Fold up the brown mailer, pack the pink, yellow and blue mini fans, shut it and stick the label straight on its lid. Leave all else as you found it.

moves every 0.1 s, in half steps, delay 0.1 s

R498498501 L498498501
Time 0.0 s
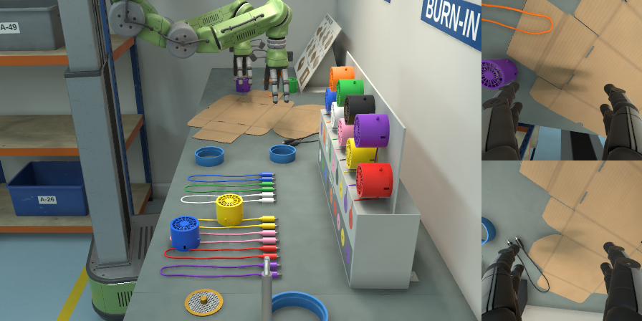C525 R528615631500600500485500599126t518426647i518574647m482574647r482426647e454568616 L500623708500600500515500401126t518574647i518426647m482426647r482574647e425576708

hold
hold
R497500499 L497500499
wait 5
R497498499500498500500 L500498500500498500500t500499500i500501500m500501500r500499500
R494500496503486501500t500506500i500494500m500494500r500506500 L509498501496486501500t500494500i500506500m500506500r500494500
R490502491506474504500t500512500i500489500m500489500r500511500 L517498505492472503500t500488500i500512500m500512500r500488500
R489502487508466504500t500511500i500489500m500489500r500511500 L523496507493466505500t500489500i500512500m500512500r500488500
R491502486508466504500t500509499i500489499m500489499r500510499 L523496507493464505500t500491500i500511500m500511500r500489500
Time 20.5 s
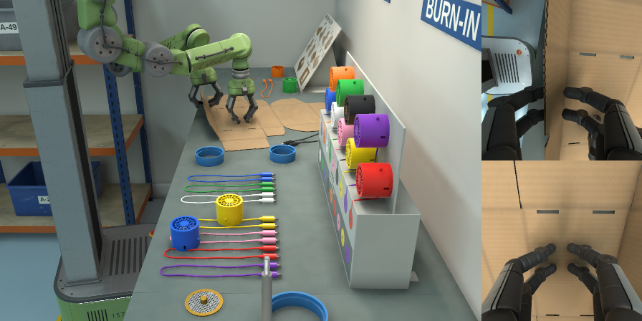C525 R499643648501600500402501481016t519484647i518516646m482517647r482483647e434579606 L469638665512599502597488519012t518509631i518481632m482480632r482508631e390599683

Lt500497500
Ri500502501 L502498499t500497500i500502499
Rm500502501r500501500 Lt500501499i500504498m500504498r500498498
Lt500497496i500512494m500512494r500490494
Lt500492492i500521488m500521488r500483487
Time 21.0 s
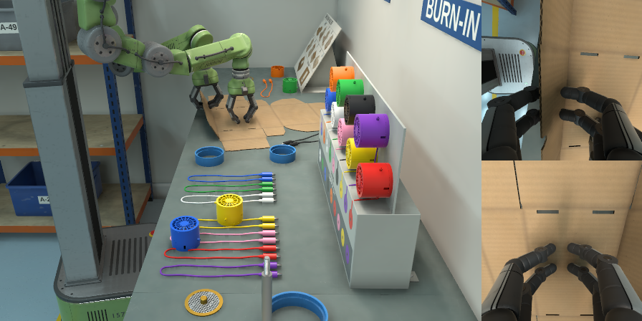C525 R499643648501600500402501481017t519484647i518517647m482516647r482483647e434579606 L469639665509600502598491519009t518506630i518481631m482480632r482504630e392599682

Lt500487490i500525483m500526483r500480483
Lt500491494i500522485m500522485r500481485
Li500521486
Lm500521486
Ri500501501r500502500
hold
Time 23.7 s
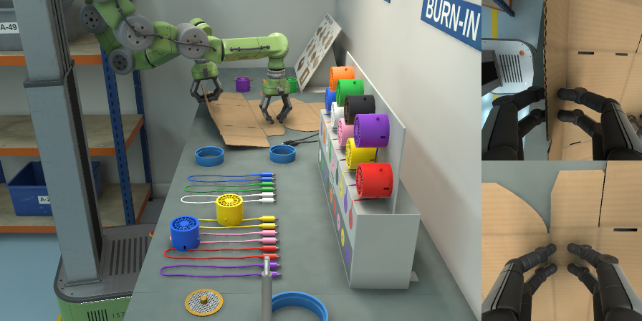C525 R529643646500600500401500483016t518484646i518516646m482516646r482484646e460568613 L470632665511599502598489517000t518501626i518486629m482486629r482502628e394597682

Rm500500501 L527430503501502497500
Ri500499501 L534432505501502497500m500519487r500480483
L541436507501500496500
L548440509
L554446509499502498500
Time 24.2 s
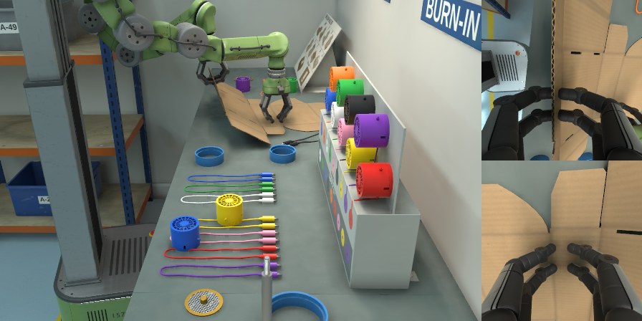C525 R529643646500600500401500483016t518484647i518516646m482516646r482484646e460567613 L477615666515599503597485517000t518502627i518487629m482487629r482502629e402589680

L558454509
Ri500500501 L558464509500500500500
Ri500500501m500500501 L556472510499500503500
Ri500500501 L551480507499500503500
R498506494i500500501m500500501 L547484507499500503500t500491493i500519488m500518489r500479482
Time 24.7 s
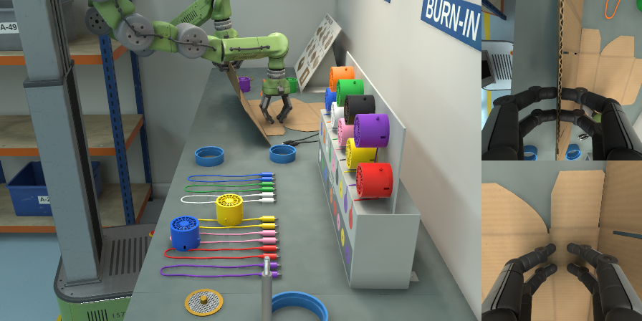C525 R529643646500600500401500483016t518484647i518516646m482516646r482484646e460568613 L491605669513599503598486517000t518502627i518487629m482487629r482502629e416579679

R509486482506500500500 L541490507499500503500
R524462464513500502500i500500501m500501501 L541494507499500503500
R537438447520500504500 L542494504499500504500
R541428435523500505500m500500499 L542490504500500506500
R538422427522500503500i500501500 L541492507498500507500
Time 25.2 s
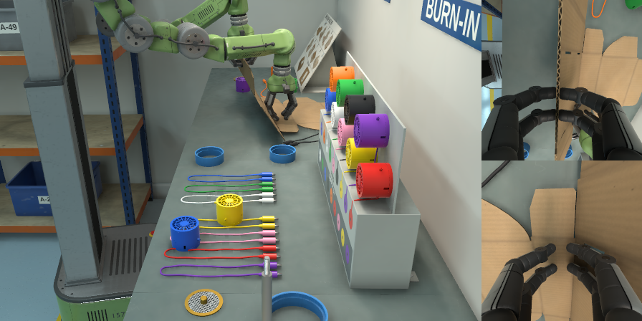C525 R534637640498600508401500483015t518484647i518515647m482516647r482484646e462566608 L503602670509600502598491517000t518502627i518487629m482487629r482502629e428573678

R534420427520500504500 L542496506498500507500
R526416429518500502500 L545500508497500510500
R519414432516500503500i500500499 L543504508498500511500
R504416437 L508498504499500503500
R490422446503500501500 L462492494501500491500t500491492r500479481
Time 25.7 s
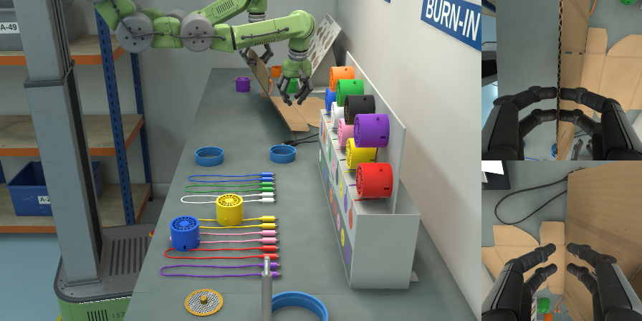C525 R542616622496596526401500483016t518484647i518516647m482515646r482484646e468557595 L515602672499600500599501516000t518502627i518487629m482487629r482502629e443566679

R470440470498500501500 L422492489502500482500
R455466492496500501500 L404496487504498480500
R441484508492500503500 L400508486503500484500
R436494516491498503500e453502512 L406520486502500489500
R433508528491498503500 L411534487502500493500
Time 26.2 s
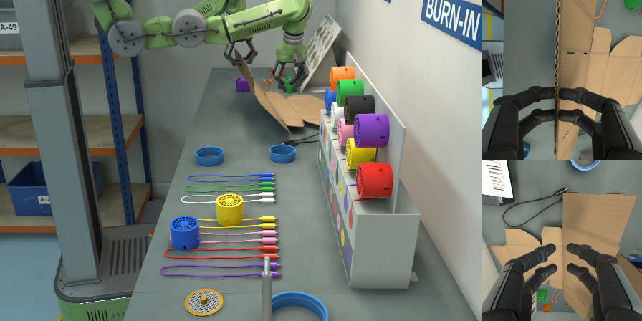C525 R535603615495597525401500484015t518484647i518516646m482516646r482484646e462555592 L498602669512599502598488517000t518502627i518487629m482487629r482502629e423575678

R434524536491498503500 L413546488
R436534541491500503500 L421554487
R437538545491500503500 L431560490499500504500
R444544545491500503500 L444566490
R449550548491498505500 L453572493498500507500
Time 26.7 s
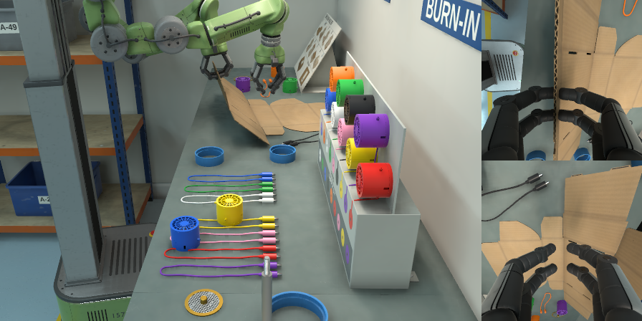C525 R518609623493598517402496483015t518484647i518516646m482516646r482484646e448560597 L478613666515599503597485517000t518502627i518487629m482487629r482502629e402587680

R457554547493498505500 L466572493498500507500t500491492i500518489m500517490r500479480
R464558549492500503500 L475572496498500507500
R472562546492500503500 L482566498500500506500
R478562541492500503500 L489556500500500506500
R488558534492498503500 L494542500
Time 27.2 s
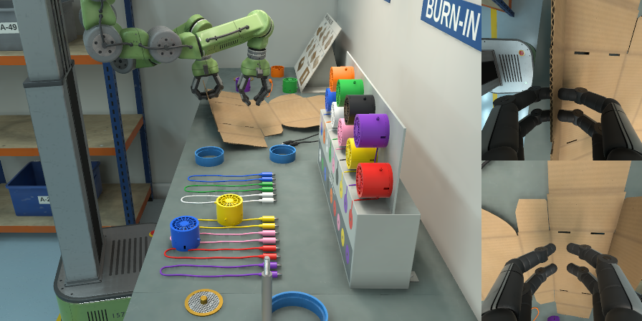C525 R508624635490599509402492483015t518484647i518516646m482516646r482484646e442568602 L470632665510599502598490517000t518502626i518487629m482486629r482501628e394596682

R498552526494498500500 L497530499
R503544516496500499500 L497516499
R503534509 L497506499
R502518506498500501500
hold
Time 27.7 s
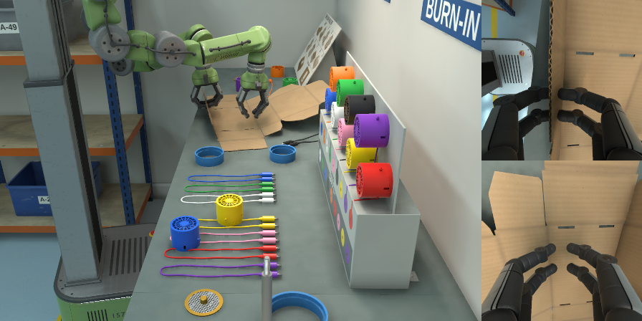C525 R507637642489599504402490483016t518484647i518516646m482516646r482484646e444572606 L469638665509600502598491517000t518501626i518487629m482486629r482501628e392598682

hold
R497498499
hold
hold
R492516501
R487534500500502500500
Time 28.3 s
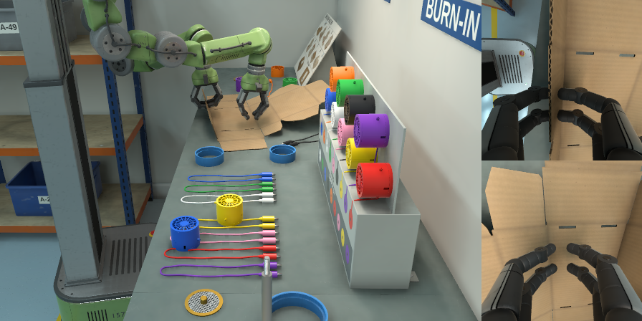C525 R507637642489599503402489483015t518484647i518516646m482516646r482484646e445572607 L469638665509600502598491517000t518501626i518487629m482486629r482501628e392598682

R489538500
R496526499 L500500500499502504500
R496514499 L507502502497502516500
R493512498 L513502502495500527500
L518502502495500534500
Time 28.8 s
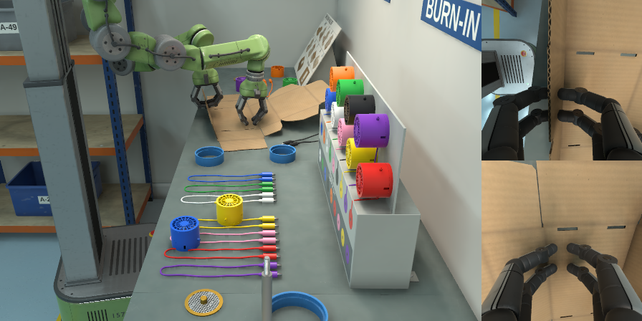C525 R506643642490599503402490484013t519486645i518516646m482516646r482484646e444575607 L469639665505600501598495516000t518501626i518487629m482486629r482501628e394598682

Rt500497502 L520504504495502535500
L527508503494502538500
L531512504494500538500
Rt499495502 L531516504494500536500
Rt499495502 L527520505495500534500
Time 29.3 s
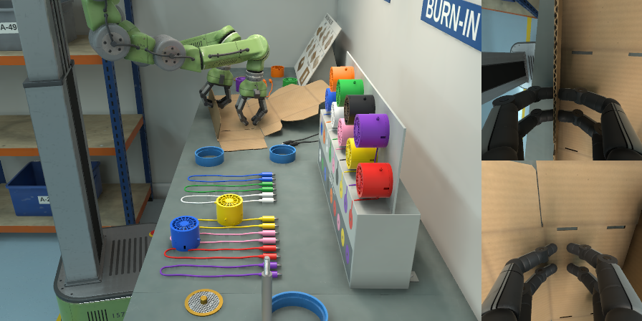C525 R506643642490599503402491483013t519486645i518516646m482516646r482484646e444575607 L474639665474597496595526516000t518501626i518486629m482486629r482501628e415588680

Rt499495503 L523524505494500532500
L518524504495500529500
Rt499495503 L514524504498500524500
L511524502498500518500
L507520502500500511500t500492495i500522488m500522488r500482486
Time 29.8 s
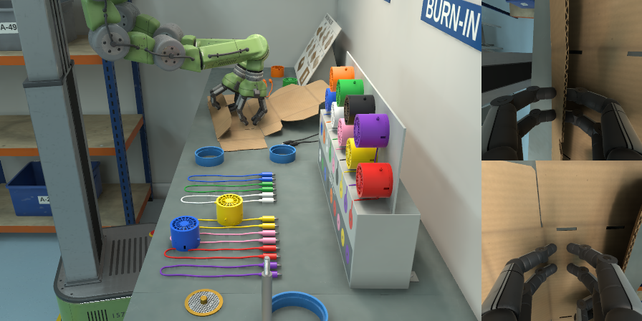C525 R506643642490599503402491484014t518485646i518516646m482516646r482484646e444575607 L479643666448585492584553514001t518501626i518485628m482484628r482500627e437577679

Rt499495502 L503516501
L496508499502502487500
L487500498503502473500
L480492496506500464500
Rt500494503 L473488497508500461500t500493494m500522488
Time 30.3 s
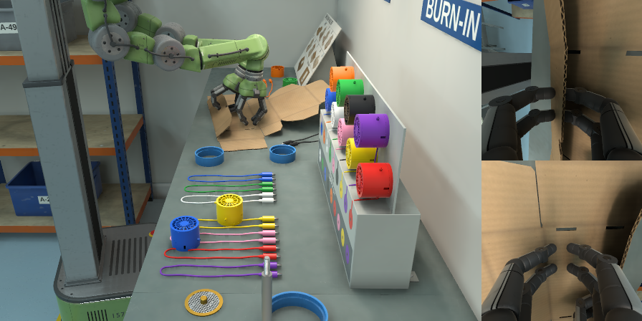C525 R506643642490599503402491484014t518486646i518516646m482516646r482484646e444575607 L479643666450586492585550513001t518501626i518484628m482484628r482500628e434579679

Rt500492503 L471488495507500459500
R491508499t500489503i500503500m500503500r500497500 L471492495506500462500r500482485
R488488496503508503500t500482502i500509500m500509500r500491500 L475496496506500462500
R486460490504516505500t500475501i500514500m500514500r500486500 L480500496506500464500
R490430478504524505500t500476499i500517500m500517500r500483500 L482502496505500466500
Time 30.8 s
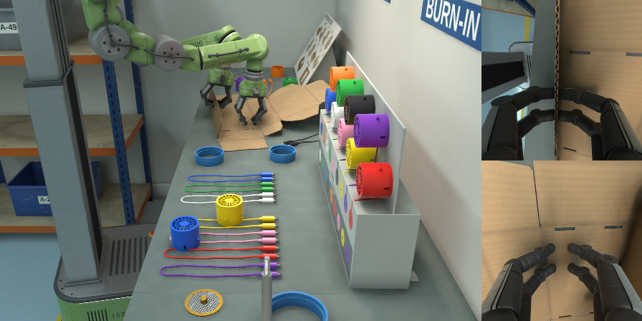C525 R505642642489599503402490486023t518479648i518518646m482518646r482481646e443575606 L474639665482598497597518516000t518501626i518486628m482485629r482500628e411590680

R494414464505528507500t500492498i500513500m500513500 L484502497506500468500
R507422442505530507500t500502499m500508500r500492500 L489502498504500480500
R524436424505530507500 Le470464506
R542460420503532509500 Le484460503
R558482429503534509500 Le486458503
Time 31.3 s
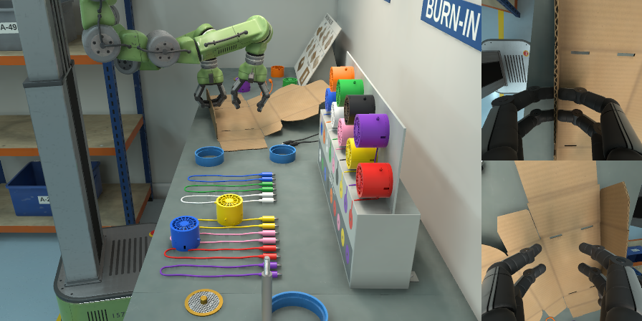C525 R506624630487599510401486509056t518463647i518535646m482535646r482465646e442570600 L472638665503600500599497516000t518501626i518486629m482486629r482500628e398596681

R573516447501532510500t500501500 Le486458503
R580542463501530508500 Le486460503
R576560475500526506500 Le486460503
R562568483501522504500 Le486460503
R535568490 Le486460503
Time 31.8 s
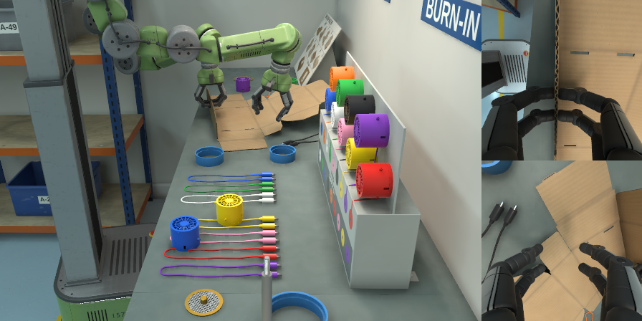C525 R524629618481597517409476535055t518464647i518535646m482536646r482464646e460566596 L472638665503600500599497516000t518501626i518486629m482486629r482500628e398596681

R508560499501506497500 Le487458505
R474536511 Le487458505
R450512520499498496500 Le487458505
R446488515500488489500 Lt500493495i500521486m500520486e487458505
R453474506504478482500 Le487458505
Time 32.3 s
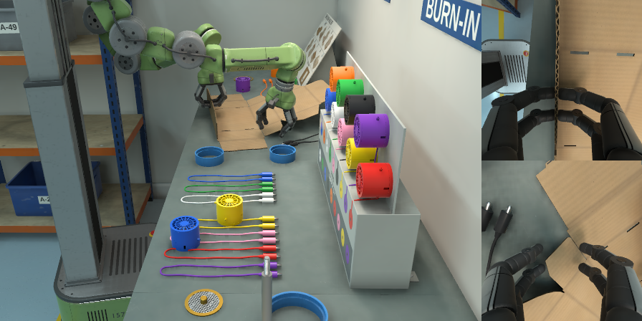C525 R524641618482597518412476540055t518464647i518535646m482536646r482464646e459571595 L472638665503600500599497516000t518501626i518486629m482486629r482500628e398596681

R456470496508472480500 Le487458505
R453474493510470482500r500502500 Le487458505
R452482496509470484500r500503500 Le486460503
R453490499508468487500 Le486460503
R456500509507468489500r500504500 Le486460503
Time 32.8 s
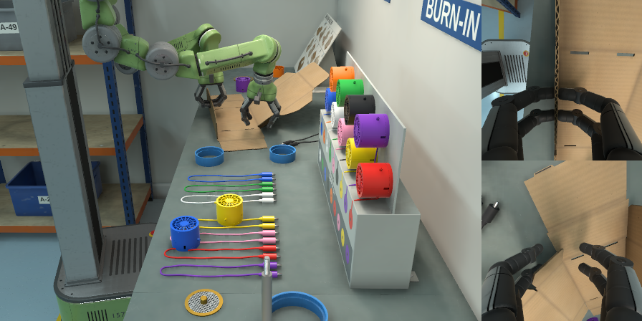C525 R513635618494597522402490517055t518464647i518535646m482536646r482462646e440578593 L472638665503600500599497516000t518501626i518486629m482486629r482500628e398596681

R464506517503468490500 Le486460503
R473506533499470490500 Le480426505
R486504545495474491500r500503500
R499504558492480494500
R507504563490486497500
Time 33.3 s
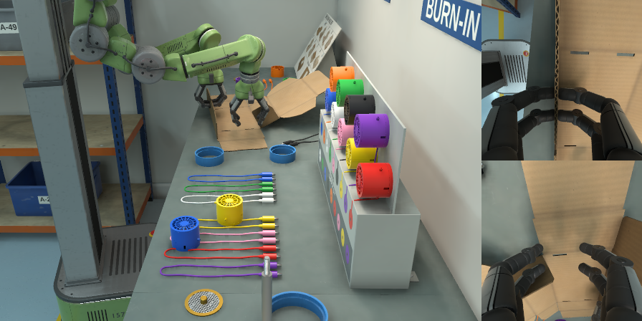C525 R505635624497598522400499490055t518464647i518535646m482536646r482464647e432580593 L472638665503600500599497516000t518501626i518486629m482486629r482500628e398596681

R512508564491492499500 Lt500494496
R514516559491498499500
R513520542493500498500 Le485458505
R509520525495500498500r500499500
R503512509r500498500
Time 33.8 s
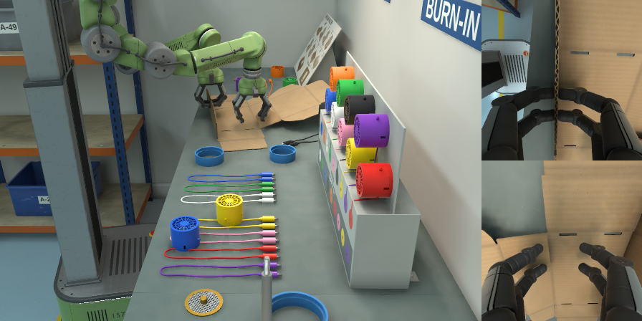C525 R508638639498599513401500484055t518464647i518535646m482536646r482467646e438579601 L472638665503600500599497516000t518501626i518486629m482486629r482500628e398596681

Rr500497500
hold
hold
Rr500497501
hold
hold
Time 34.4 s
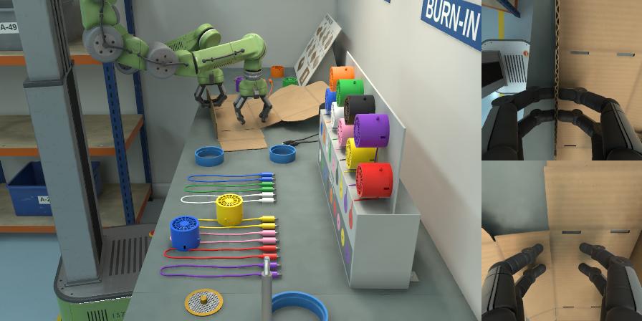C525 R508640640498599512401500484055t518464647i518535646m482536646r482465646e438579602 L472638665503600500599497516000t518501626i518486629m482486629r482501628e398596681

R499502498
Rr500499500
hold
R500500500
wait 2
Lt500494497i500521485m500521486r500482486
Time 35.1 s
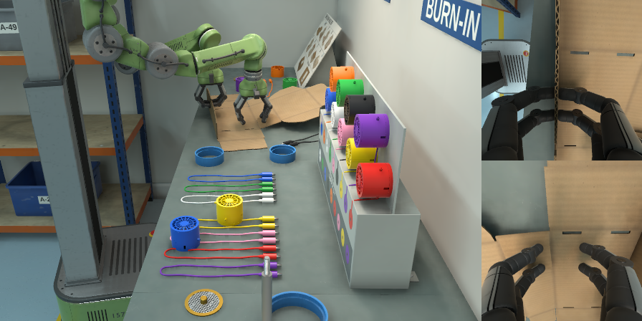C525 R508640640498599512401500484055t518464647i518535646m482536646r482464647e439579602 L472638665503600500599497516000t518501626i518486629m482486629r482501628e398596681

R496486499
R491462499
R484434497r500500499
R480414496503500501500
R469414485503500503500
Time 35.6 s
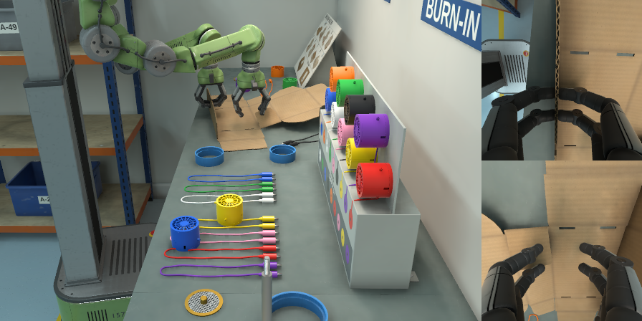C525 R506631639499599513401501484055t518464647i518535646m482536646r482463647e437578601 L472638665503600500599497516000t518501626i518486629m482486629r482501628e398596681

R458426464503500508500
R444448443500498511500
R437474429501498515500
R436500421501498515500
R439520415500498517500
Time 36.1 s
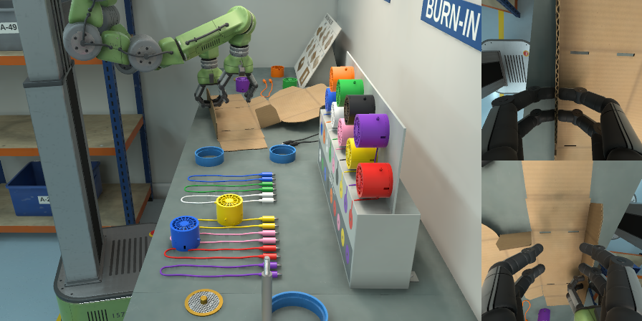C525 R494617627492599515402494483055t518464647i518535646m482536646r482464646e429572596 L472638665503600500599497516000t518501626i518486629m482486629r482501628e398596681

R448540425499498515500
R460562440500498513500
R473572461
R487570481
R503556497
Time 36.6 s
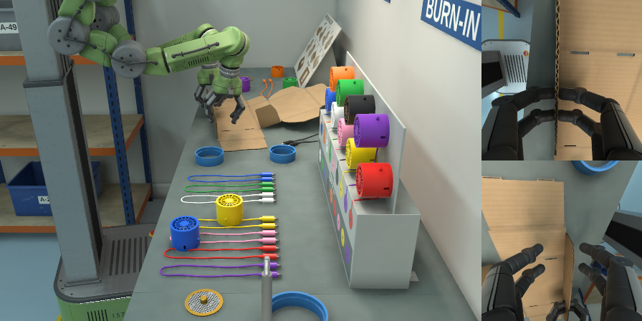C525 R483630612482597515403485482055t518464647i518535646m482536646r482464646e419575590 L472638665503600500599497516000t518501626i518486629m482486629r482501628e398596681

R521532505501500497500
R536514513503500497500
R548508521
R545508531r500500501
R533508546501500502500
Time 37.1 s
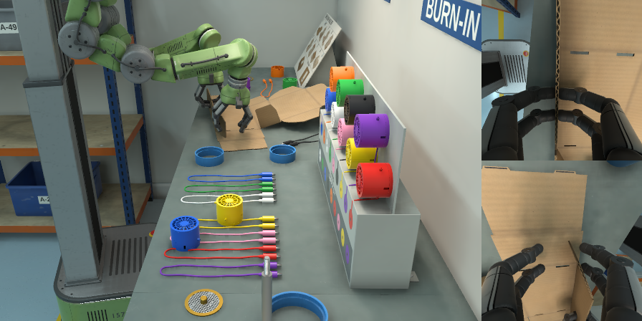C525 R491637615483597516403486481055t518464647i518535646m482539647r482464646e425579591 L472638665503600501599497516000t518501627i518486629m482486629r482501628e398596681

R515508556499500504500m500496500
R502508565496500506500m500495500r500501500
R488510570494500506500
R480510570493498511500 Li500521484m500521485r500482487
R475510562493498511500m500499500
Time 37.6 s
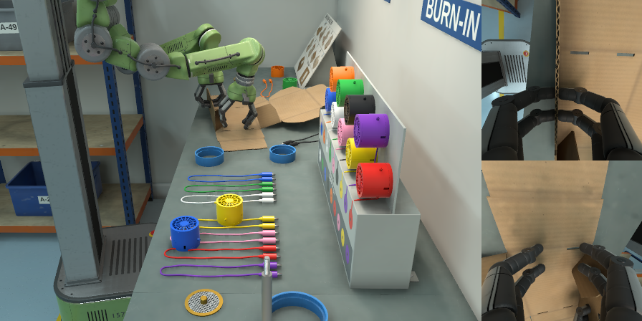C525 R493640630477596513404480481055t518464647i518535646m482534646r482464647e434579597 L472638665503600500599497516000t518501626i518486629m482486629r482501628e398596681

R473510543495498510500m500501500
R475512526496500508500
Rm500502500
R490496501501500502500t499498501m500505500
R493470498502500495500t499497501m500507501
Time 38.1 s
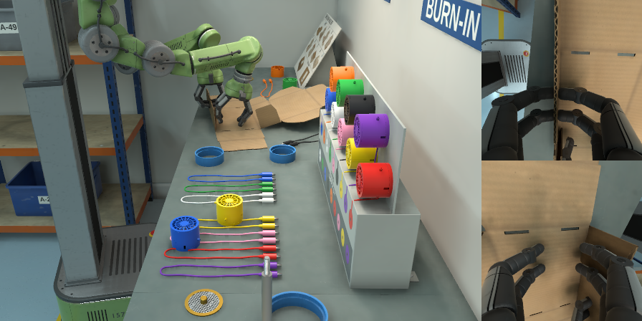C525 R489641638472596509405474481054t519465646i518535646m482530646r482464647e436578602 L472638665503600500599497516000t518501626i518486629m482486629r482501628e398596681

R500440494505506490500m500510501 Lt500495498
R505418483505512485500t501500500m500512501
R507420470506520487500t500501500
R505440465504528492500t500501500m500502500
R504460458504534499500m500498500
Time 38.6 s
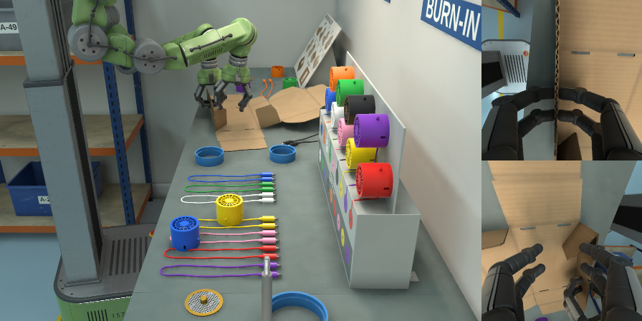C525 R490625635483597515402484490055t518464647i518535646m482539647r482464647e430575598 L472638665503600500599497516000t518501627i518486629m482486629r482501628e398596681

R504474458503534503500
R504482458502534506500
R503486459502534506500
R502488457502536506500m500499500
R503492459502534506500
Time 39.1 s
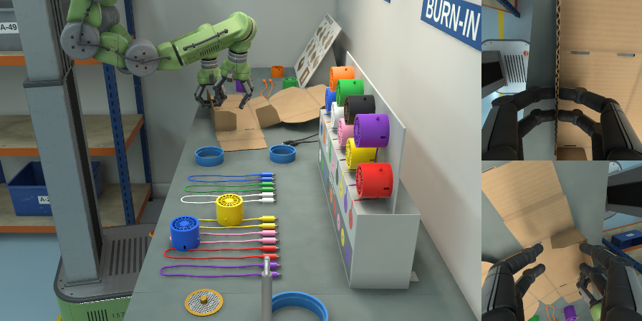C525 R491619624486596522404482521055t518464647i518535646m482537647r482464647e427575593 L472638665503600500599497516000t518501627i518486628m482486629r482501628e398596681

R504496458503534508500
R503500459503534508500
R503504459503534508500
R503508459503534508500
R503510459503534509500
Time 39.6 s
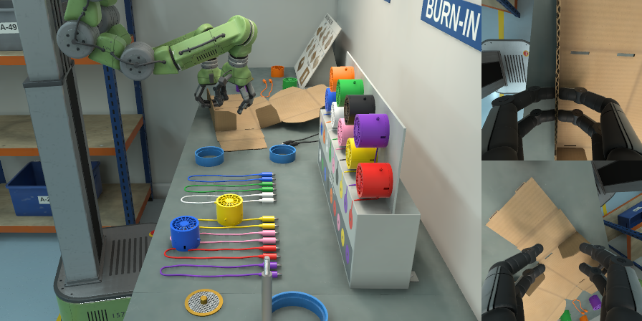C525 R492619614488595529416475549055t518464647i518535646m482537647r482464647e425576589 L472638665503600500599497516000t518501627i518486628m482486629r482501628e398596681

R502512457503534509500
R502514457503534509500
R503514459503532509500
R504514458504532511500
R503516459504534511500
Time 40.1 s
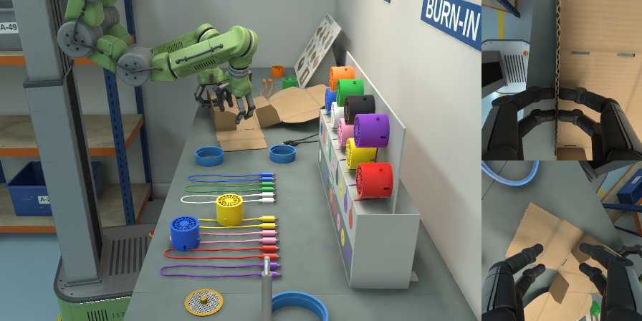C525 R494622603490593536437466570055t518464647i518535646m482536647r482464647e425580586 L472638665503600500599497516000t518501627i518486628m482486629r482501628e398596681

R503516459504534511500
R501516460504532511500
R501518461502532512500e502504489
R499522462502532512500
R500522464505532513500
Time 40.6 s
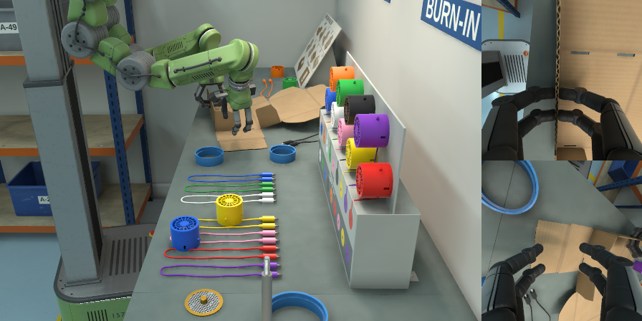C525 R495627593491590542465458584055t518464647i518535646m482536647r482464647e426582583 L472638665503600500599497516000t518501627i518486628m482486629r482501628e398596681

R500524464505532513500
R498518471503524509500
R497508486501512504500
Li500521483r500483488
R498500501
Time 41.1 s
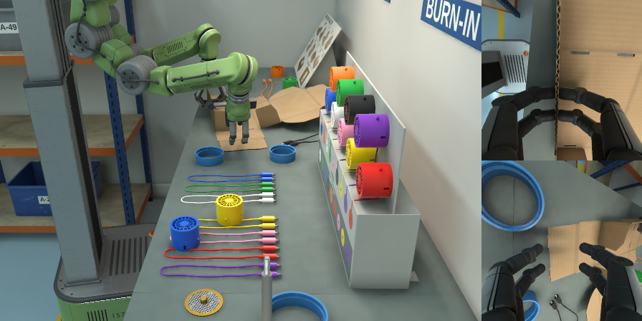C525 R495631586493588547486453587055t518464647i518535646m482536647r482464647e426584580 L472638665503600500599497516000t518501627i518486628m482486629r482501628e398596681

hold
R499508503 L498496501501500497500
R499522504 L500478500502502493500
R498534507500502500500 L502462499501502491500
R496538508 L502454499500500489500
R495530515 L500464500501500491500
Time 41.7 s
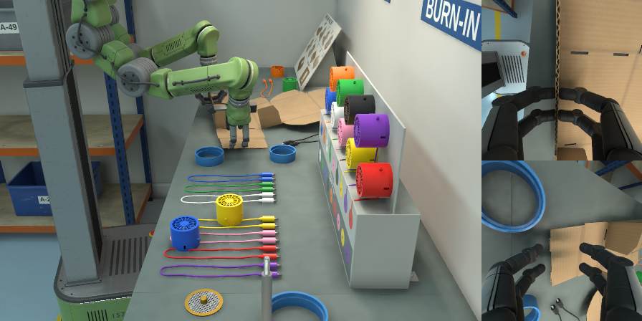C525 R495635587493588546486453587055t518464647i518535646m482536647r482464647e426586580 L473635665507600501599493515000t519501627i518487628m482486629r482501628e397596681

R495514527
R494502536 L498496501
R492496539
R495482540496500499500 L496506501501500497500
R498462543489500498500 L492518501501500491500
